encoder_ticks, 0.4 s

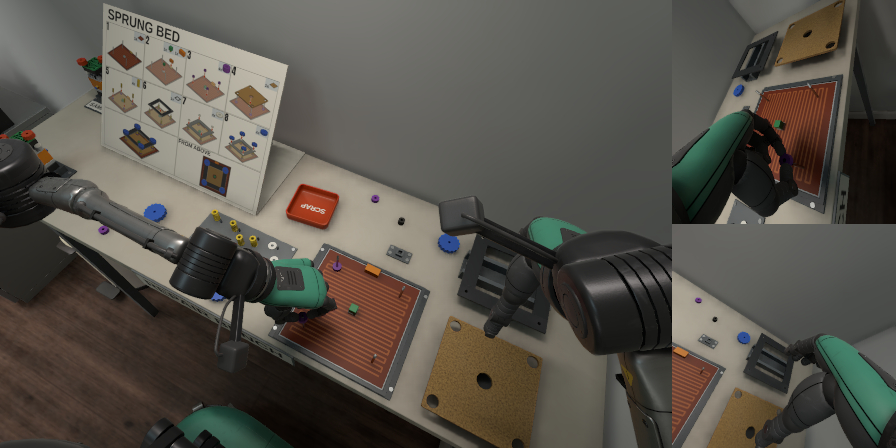R joints 76 56 -36 115 -115 103 -139, 494 -245 240, 0 0 -100, 100 0 0, 96, tips 15 -12 123, 21 106 124, 4 106 125, -13 107 122, -28 104 102. L joints 83 38 -81 127 57 -70 45, 389 -27 52, -1 1 -100, -70 71 2, 4, tips 18 -33 107, 19 -59 108, 7 -45 65, -10 -43 57, -22 -41 52. Torso joints 252. Base. Camera 240 -152 603, 49 26 -83, 52 -85 4
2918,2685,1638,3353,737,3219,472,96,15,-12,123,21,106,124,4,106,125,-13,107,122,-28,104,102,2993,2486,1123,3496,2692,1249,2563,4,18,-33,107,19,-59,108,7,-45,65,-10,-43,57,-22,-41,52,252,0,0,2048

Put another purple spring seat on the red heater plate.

2918,2685,1638,3353,737,3219,472,96,15,-12,123,21,106,124,4,106,125,-13,107,122,-28,104,102,3000,2474,1111,3497,2669,1226,2566,0,17,-35,105,20,-53,105,7,-45,65,-10,-43,57,-21,-41,52,252,0,0,2048
